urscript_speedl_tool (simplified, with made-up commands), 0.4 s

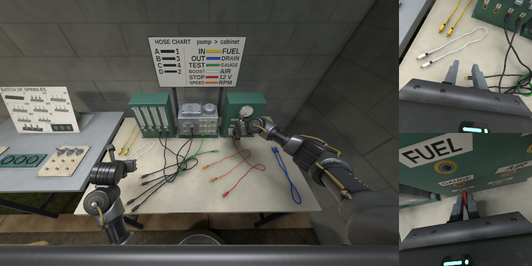R 217 656 578, -1 83 56, 100 0 1, 12. L -342 578 324, -18 77 62, 98 8 18, 31. Base. Head 0 48. Camera 718, 0 74 67, 100 0 0

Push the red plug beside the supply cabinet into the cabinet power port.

right: speedl(in_tool([0.013, 0.000, 0.012, 0.00, 0.07, 0.00]), a=5)
right: rq_move(255)
left: speedl(in_tool([0.000, 0.000, 0.000, 0.00, 0.00, 0.00]), a=5)
left: rq_move(182)
set_base([0.000, 0.000, 0.000])
set_head([0.00, 0.00])
